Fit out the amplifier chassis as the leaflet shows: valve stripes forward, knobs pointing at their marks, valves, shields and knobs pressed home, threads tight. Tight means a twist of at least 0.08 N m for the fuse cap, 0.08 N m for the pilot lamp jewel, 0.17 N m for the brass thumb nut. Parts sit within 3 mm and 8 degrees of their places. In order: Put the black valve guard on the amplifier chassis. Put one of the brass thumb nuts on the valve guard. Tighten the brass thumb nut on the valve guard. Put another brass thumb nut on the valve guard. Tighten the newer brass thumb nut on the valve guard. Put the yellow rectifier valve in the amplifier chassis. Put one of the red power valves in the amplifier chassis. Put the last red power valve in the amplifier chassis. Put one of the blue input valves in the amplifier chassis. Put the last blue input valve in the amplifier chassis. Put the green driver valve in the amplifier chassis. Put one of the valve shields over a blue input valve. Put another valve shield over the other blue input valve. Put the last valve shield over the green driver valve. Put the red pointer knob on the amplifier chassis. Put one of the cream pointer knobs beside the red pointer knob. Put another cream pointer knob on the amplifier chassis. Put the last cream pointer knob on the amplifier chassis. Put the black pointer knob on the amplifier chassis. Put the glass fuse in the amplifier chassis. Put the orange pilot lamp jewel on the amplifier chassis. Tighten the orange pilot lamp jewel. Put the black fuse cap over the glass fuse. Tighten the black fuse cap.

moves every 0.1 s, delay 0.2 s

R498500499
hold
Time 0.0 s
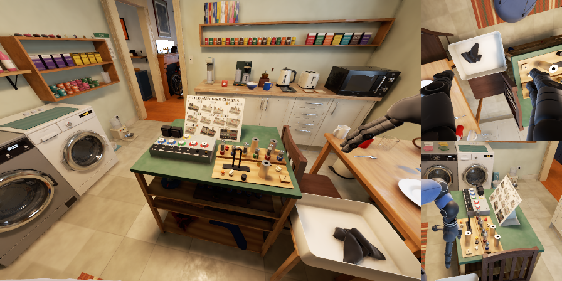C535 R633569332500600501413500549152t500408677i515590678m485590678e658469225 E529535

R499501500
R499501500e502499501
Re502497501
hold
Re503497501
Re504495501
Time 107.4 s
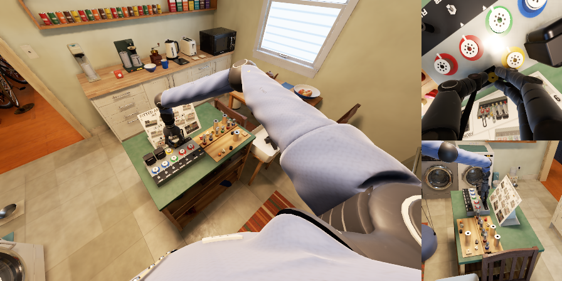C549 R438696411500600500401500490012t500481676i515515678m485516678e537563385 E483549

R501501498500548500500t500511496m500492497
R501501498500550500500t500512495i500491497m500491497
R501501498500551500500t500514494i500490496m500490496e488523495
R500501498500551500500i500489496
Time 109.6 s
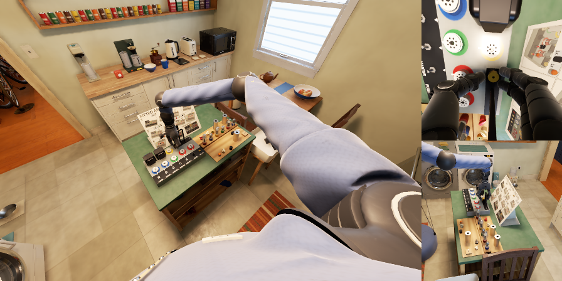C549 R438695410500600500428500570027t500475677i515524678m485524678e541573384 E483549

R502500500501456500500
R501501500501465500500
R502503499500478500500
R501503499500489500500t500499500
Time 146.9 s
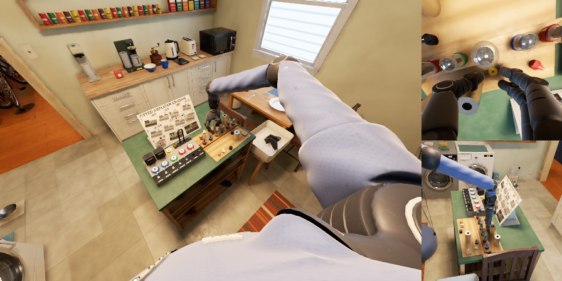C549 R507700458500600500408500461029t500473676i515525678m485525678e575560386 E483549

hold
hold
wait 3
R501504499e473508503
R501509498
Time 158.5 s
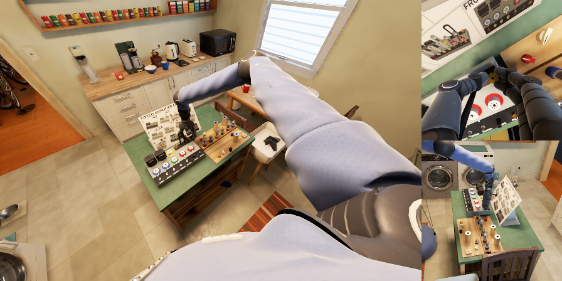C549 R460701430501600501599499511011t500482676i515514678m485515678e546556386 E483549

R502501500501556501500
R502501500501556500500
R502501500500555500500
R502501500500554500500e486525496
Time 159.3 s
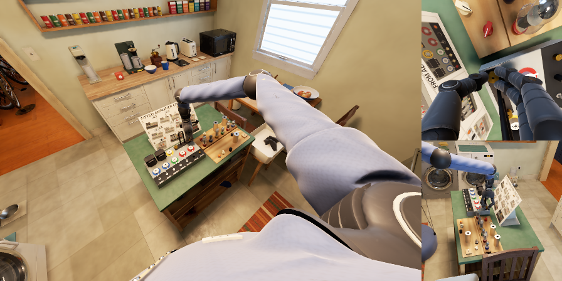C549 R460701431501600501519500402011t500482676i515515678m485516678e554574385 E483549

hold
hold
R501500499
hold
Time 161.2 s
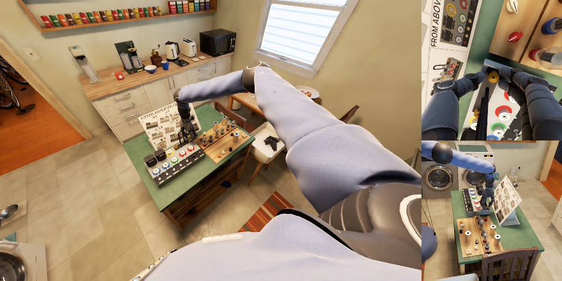C549 R460700430500600501588500453028t500474677i515525679m485525678e551564386 E483549

R502502498500476500500
R502502499500489500500
hold
hold
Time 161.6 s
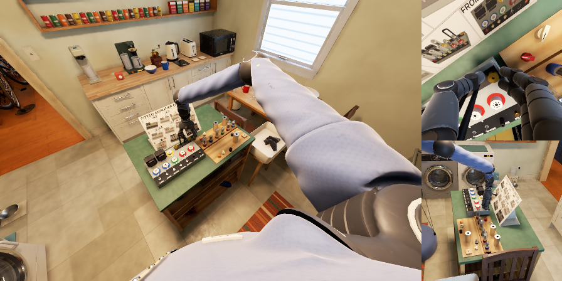C549 R460700430500600501600499508028t500474677i515525679m485525678e547557386 E483549

R502501498
hold
R502501499
Rt500505500i500494500m500495500
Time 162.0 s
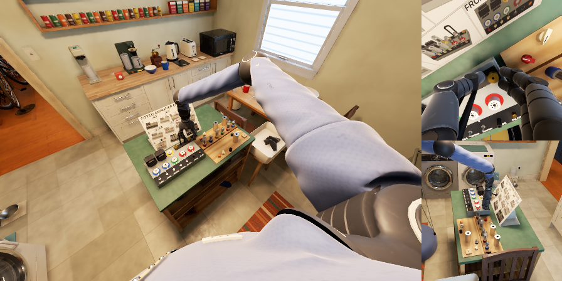C549 R460701430500600501599499511028t500474677i515525679m485525678e547557386 E483549

hold
Rt500505500i500494500m500495500
Rt500505500i500494500m500495500
Rt500505500i500494500m500495500
Rt500501500i500494500m500499500
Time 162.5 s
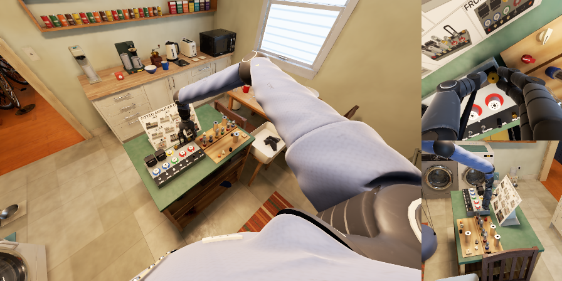C549 R460701430500600501599499511018t500479677i515519679m485520678e547557386 E483549

Rt500503499i500497499m500497499
Rt500509496i500493496m500493497
Rt500515494i500490495m500489496
Rt500515493i500489495m500488495
R502500499500512500500t500515494i500489496m500489496
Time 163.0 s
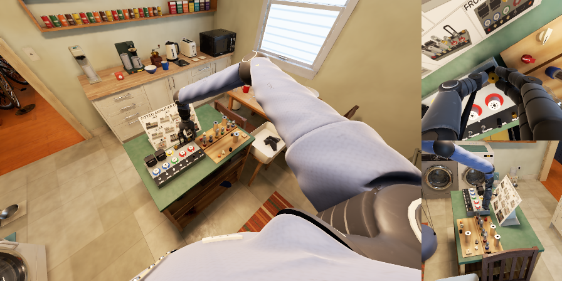C549 R460701430500600501599499511012t500482677i515515678m485518678e547557386 E483549

R502500500500533500500
R502500500500549500500
R502500500500554501500
R502500500500555501500
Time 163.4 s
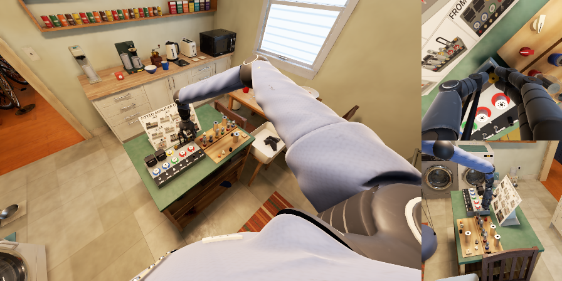C549 R460701430501600501598500480011t500483676i515515678m485517678e549560386 E483549

R502500500500555500500
R502500499500554500500e487524496
R502500499501553500500
R502500499501550500500
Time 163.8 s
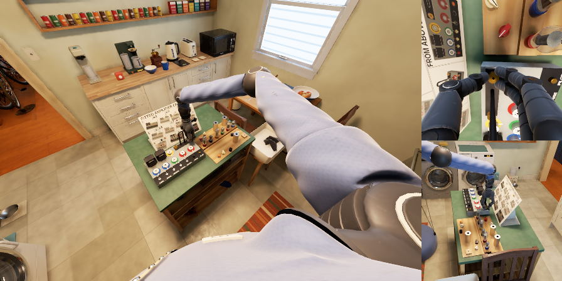C549 R460701431500600501554500416011t500483676i515515678m485517678e553570385 E483549

R501500499500531500500
R501500499500512500500
hold
hold
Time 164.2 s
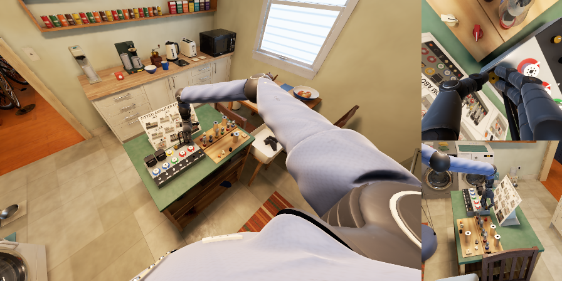C549 R461701431500600501500501400011t500483676i515515678m485517678e555576385 E483549

R500500499500498500500t500510496i500491497m500492497
Rt500503499i500497499m500497499
Rt500499500i500501500m500501500
R501500499500495501500t500498500i500502500m500502500
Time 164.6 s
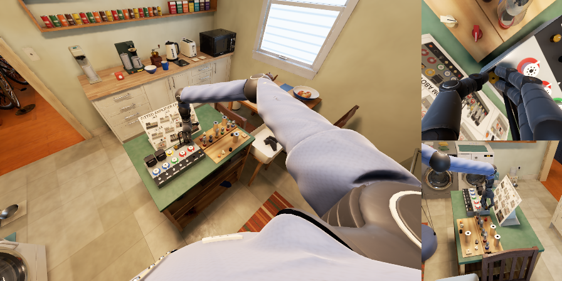C549 R461701431501600501500501400011t500483676i515515678m485517678e555576385 E483549

R500499499500478500500t500497500i500503500m500503500
R500498499500460500500t500496500i500504500m500504500
R500498499500450500500t500494500i500507499m500507500
R501499499500447500500i500506499m500504500e475483500
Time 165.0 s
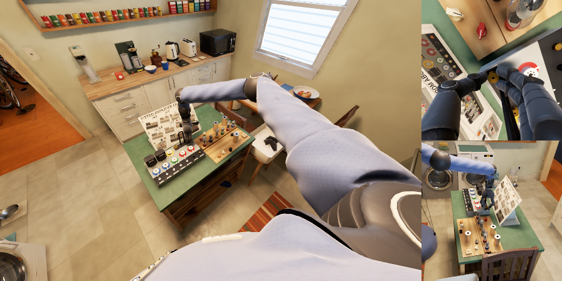C549 R460701430501600501521501402018t500479677i515519679m485520678e555575385 E483549

R501500498500446500500i500504499
R501499498500446500500i500501500
R501500498500447500500i500499500
R502500498500449500500
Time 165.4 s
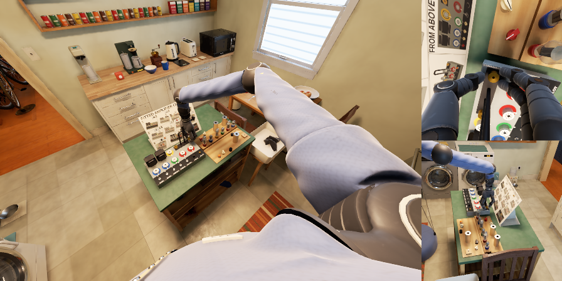C549 R460700430501600501583500445028t500474677i515525678m485525678e552566386 E483549

R502502498500461500500
R502503498500476500500
R502502499500489500500
R502501499
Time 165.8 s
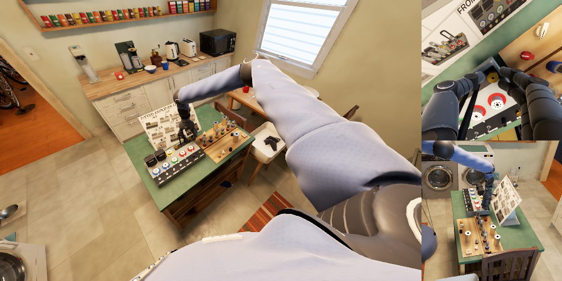C549 R460700430501600501600499505028t500474677i515524678m485525678e548558386 E483549

hold
hold
Rt500504500i500497500m500496500
Rt500505500i500496500m500495500
Rt500505500i500496500m500495500
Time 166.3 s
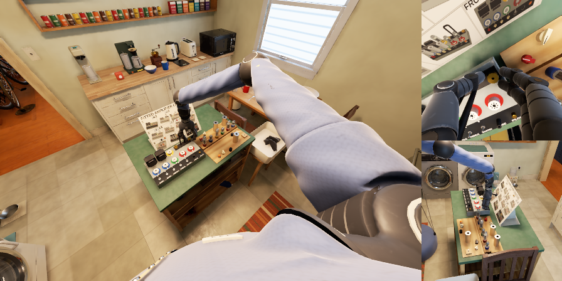C549 R460701430501600501599499511028t500474677i515524678m485524678e548558386 E483549

Rt500505500i500496500m500495500
Rt500505500i500496500m500495500
Rt500501500i500496500m500499500
Ri500496501
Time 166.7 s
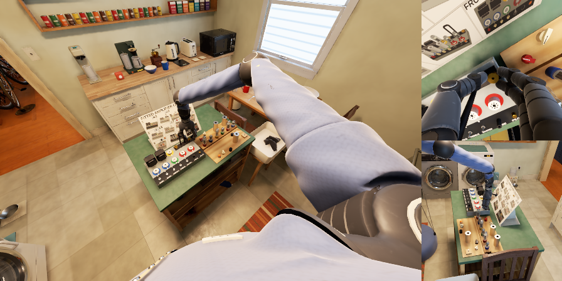C549 R460701430501600501599499511017t500480677i515519678m485519678e548558386 E483549

Rt500502499i500501500m500499499
Rt500508497i500497498m500494498
Rt500513495i500493497m500490497
R502500499500504500500t500516494i500489496m500488496
R502500500500522500500
R502500500500542501500e489522498
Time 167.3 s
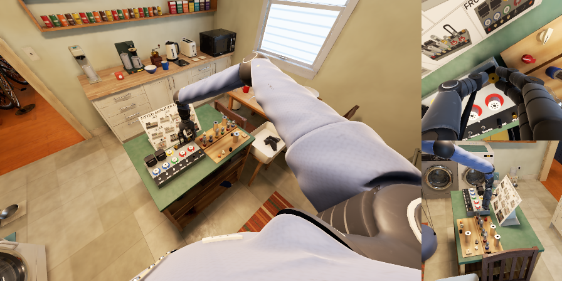C549 R460701430501600501599499511012t500482676i515516678m485517678e548558386 E483549

R502500500500553501500m500489496
R502500500500555500500
R503500500500555500500
R503500500500555500500
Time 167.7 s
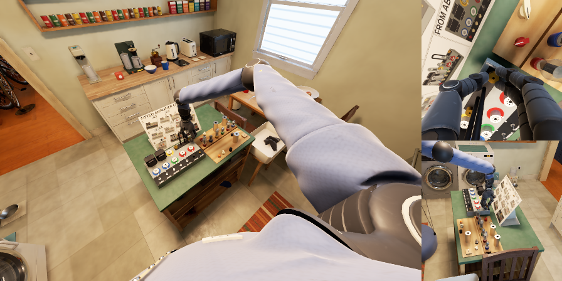C549 R460701430500600501588500452011t500483676i515516677m485517678e551563386 E483549

R502500499500554500500
R502500499501553500500
R502500499501541500500
R502500499500521500500
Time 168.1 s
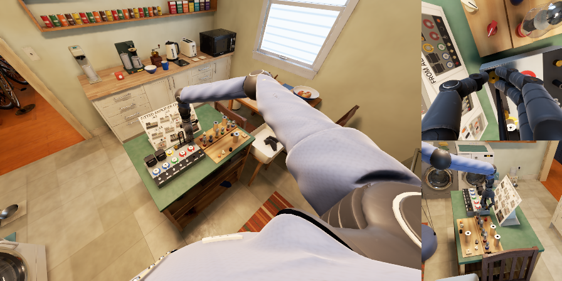C549 R460701431500600501528501404011t500483676i515516678m485517678e554573385 E483549

R501500499
Rt500509496i500494497m500493497
hold
Rt500505498i500497499m500496499
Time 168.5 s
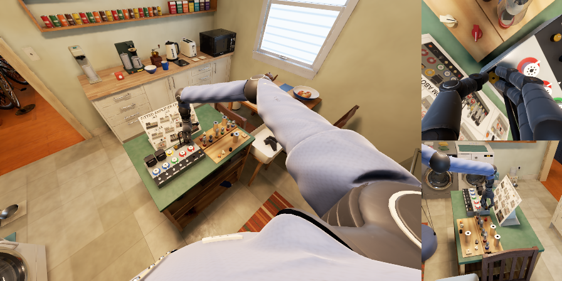C549 R461701431501600501500501400011t500483676i515516678m485517678e556577384 E483549

R501500499500499500500t500501500i500499500m500499500
R501500499500498500500t500499500i500501500m500501500
Rt500498500i500502500m500502500
R501500499500488500500t500497500i500503500m500504500
R501498499500469500500t500494500i500506500m500506500e478490500
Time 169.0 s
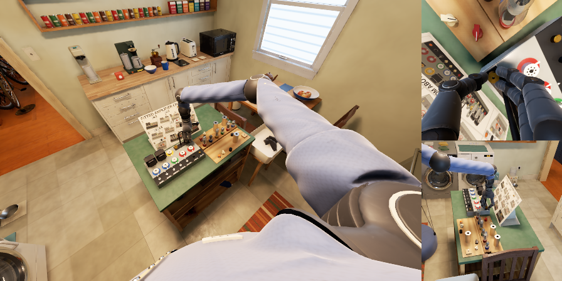C549 R460701431501600501502501400015t500481677i515518678m485518678e555577385 E483549

R500497498500455500500t500494500i500506500
R500498498500449500500i500504500
R501500498500447500500i500501500
R501500498500446500500
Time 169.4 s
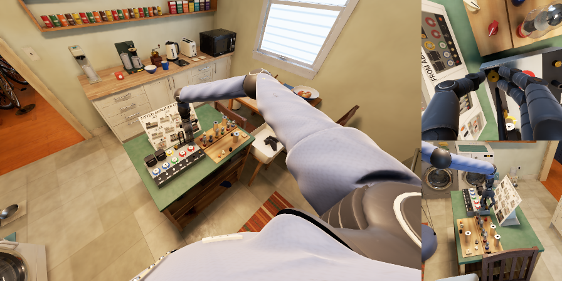C549 R460700430501600501547500412026t500475677i515524678m485523678e554572385 E483549

R501500498500446500500e472483499
R502500498500446500500
R502501499500454500500
R502502498499468500500
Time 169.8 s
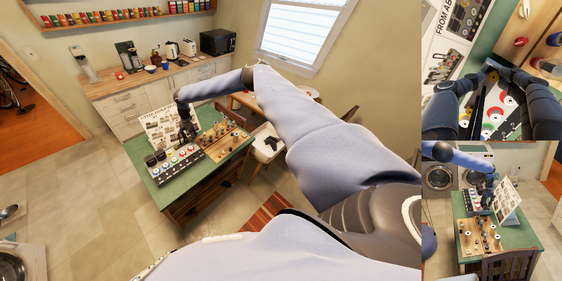C549 R460700430501600501596500471028t500474677i515524678m485524678e550563386 E483549

R502503498500483500500
R502502499500494500500
hold
hold
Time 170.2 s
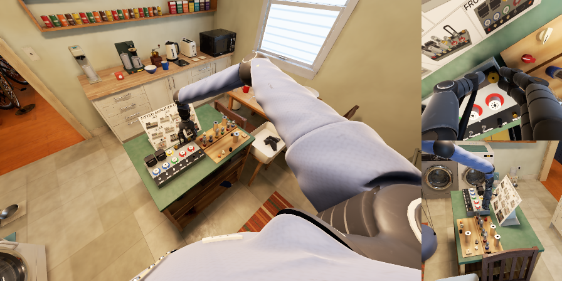C549 R460701430501600501599499511028t500474677i515524678m485524678e548558386 E483549

Rt500505500i500496500m500496500
Rm500495500
Rt500505500i500496500m500495500
Rt500505500i500496500m500495500
Rt500505500i500496500m500495500
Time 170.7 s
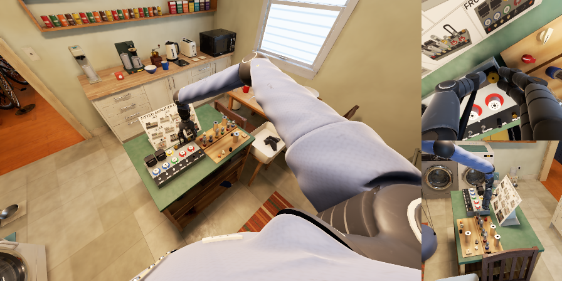C549 R460701430501600501599499511022t500478677i515522678m485521678e547558386 E483549

Rt500501500i500496500m500500499
Ri500495500m500501499
Rt500505498i500498499m500496499
Rt500511496i500495498m500491498
Rt500513495i500494497m500490497
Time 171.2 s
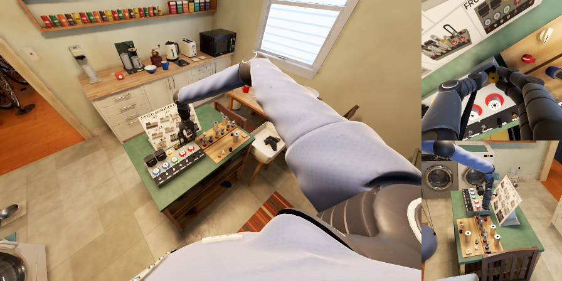C549 R460701430501600501599499511016t500480677i515517678m485519678e547558386 E483549

R502500499500503500500i500493497
R502500500500522500500t500511496
R502500500500542501500
R502500500501553501500
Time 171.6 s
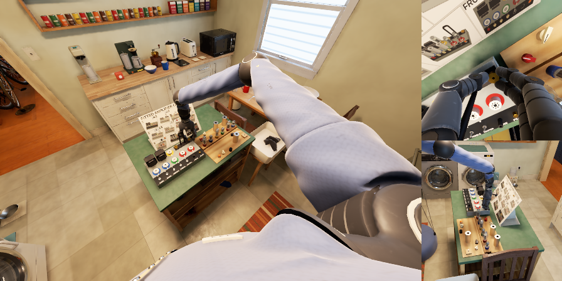C549 R460701430501600501600499506012t500483676i515517678m485517678e547558386 E483549

R503500500501555500500t500513495i500491497m500490497
R502500500500555500500t500514494i500490496m500489496
R502500500500554500500e486525496
R502500499500554500500
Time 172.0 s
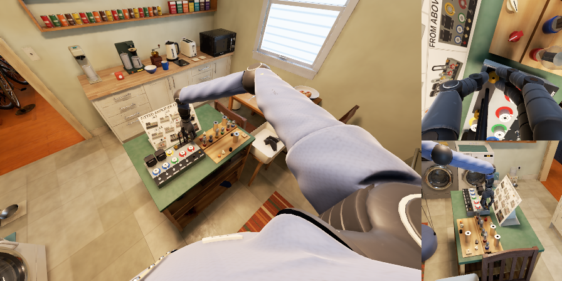C549 R460701430500600501577501436011t500483677i515517678m485517678e552567386 E483549

R502500499500553500500
R502500499500542500500
R502500499500521500500
hold
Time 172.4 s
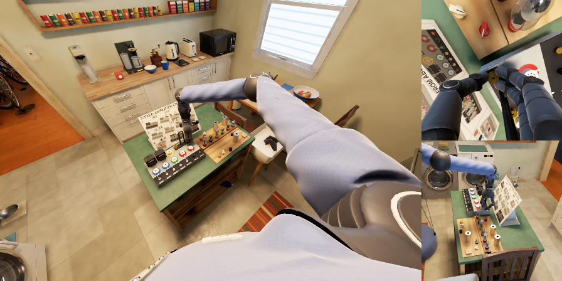C549 R460701431500600501510501401011t500483676i515517677m485517678e555575385 E483549

Rt500512495i500492497m500491497
Rt500510496i500494498m500493498
Rt500505498i500497499m500496499
R501500498501499500500t500501500i500499500m500499500
R501500498501498500500t500499500i500501500m500501500
Rt500498500i500503500m500503500
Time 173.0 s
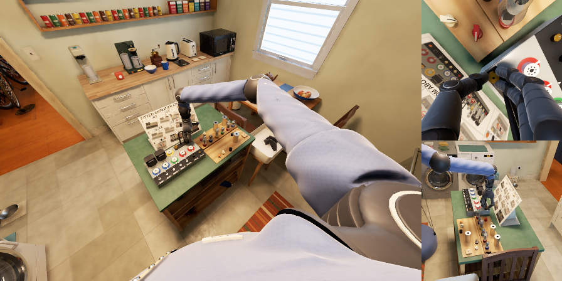C549 R461701431501600501500501400012t500483676i515517678m485517678e556577384 E483549

R501500499500488500500t500497499i500504499m500504499
R501498499499469500500t500494500i500506500m500506500
R500497499499455500500t500494499e475485500
R500499499500449500500t500496500i500502501
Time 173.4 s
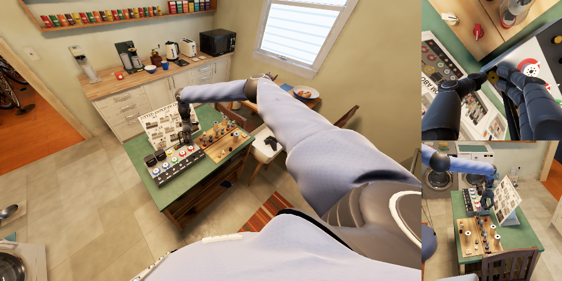C549 R460701430501600501508501400018t500480677i515520678m485519678e555576385 E483549

R501500499500447500500t500499500
R501501497500446500500
R501499498500446500500
R502500497500446500500e470484500
